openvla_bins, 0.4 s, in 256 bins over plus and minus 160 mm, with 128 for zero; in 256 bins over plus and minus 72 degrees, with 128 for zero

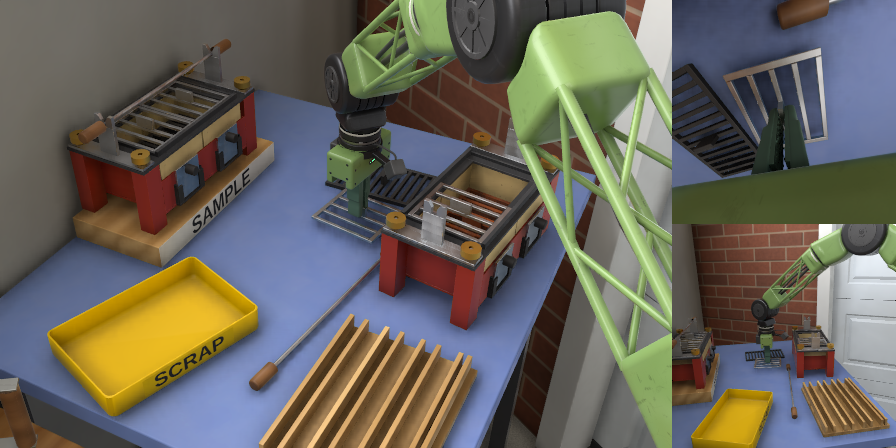R 35 -15 1314, -1 80 60, -57 49 -66, 5. Base. Camera 797, 1 -80 -60

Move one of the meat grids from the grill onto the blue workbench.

128 131 131 128 127 128 0 128 128 128
